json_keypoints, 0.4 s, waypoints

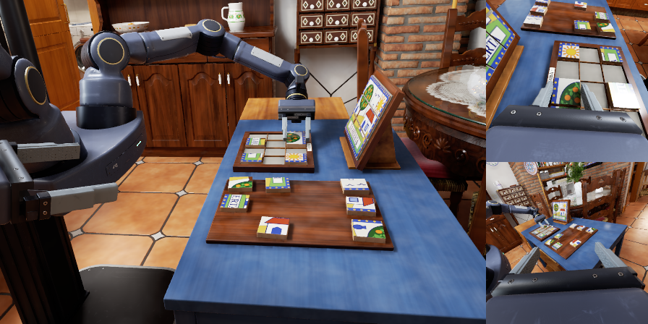R 323 -416 242, 64 74 -23, 73 -67 -14, 110. L 587 244 37, -1 -79 -61, -100 1 0, 55. Base. Camera 577 -806 435, -13 90 -41, 99 12 -5
{"right": {"points": [246.8, -504.2, 269.9, 275.9, -372.2, 251.0, 370.4, -459.6, 233.1]}, "left": {"points": [587.4, 339.6, 110.1, 549.3, 244.4, 37.3, 624.2, 244.0, 37.2]}, "base": [0.0, 0.0, 0.000]}

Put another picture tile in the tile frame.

{"right": {"points": [245.9, -504.1, 270.2, 275.0, -372.1, 251.3, 369.6, -459.5, 233.6]}, "left": {"points": [586.3, 339.3, 107.9, 541.6, 243.7, 35.1, 631.6, 244.0, 35.1]}, "base": [0.0, -0.1, 0.000]}
